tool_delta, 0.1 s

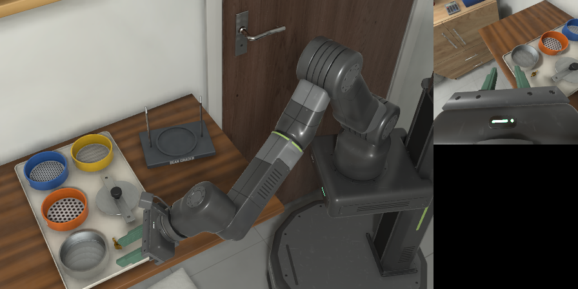R -196 996 641, -78 62 -4, -5 0 100, 38. Base. Camera 1140, 0 73 69, 100 1 0

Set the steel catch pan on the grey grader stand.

R509508551487502510492 B500500500
